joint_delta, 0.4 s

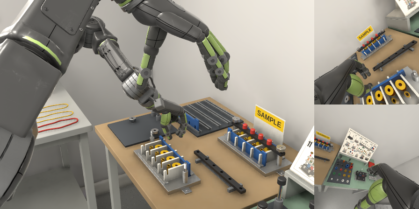R joints 132 51 -82 103 -84 101 -127, 424 -221 1335, 0 0 -100, 100 0 0, 96, tips 15 -12 123, 21 106 124, 4 106 125, -13 107 122, -28 104 102. L joints 100 57 -119 121 41 -72 102, 481 265 954, 6 1 -100, -92 -39 -6, 19, tips 15 -30 124, 24 -64 126, 6 -64 125, -10 -41 66, -21 -39 59. Torso joints 467. Base. Camera 345 -737 1542, 7 90 -43, 99 -10 -3

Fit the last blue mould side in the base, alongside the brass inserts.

R499501499501499499500500t500500500 L541595480412558613336501t500501500i500500500m500500500r500499500l500500500 B500500500
